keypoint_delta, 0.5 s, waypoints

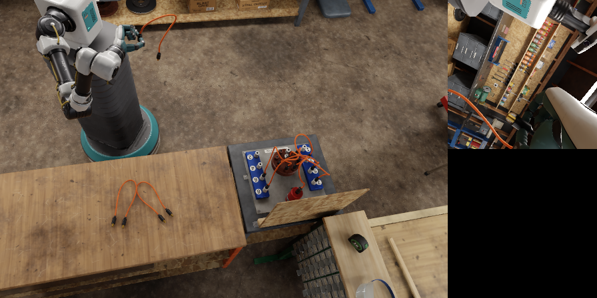R -210 940 931, 80 19 56, -56 -6 82, 2, tips 18 36 105, 18 61 107, 7 45 62, -10 43 56, -22 42 51. Base. Camera 2387, 9 89 45, 100 -10 0

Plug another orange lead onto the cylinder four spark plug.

R500500501496499504502499496t503526483i508470473m500500500r500500500l500500500 B516517488
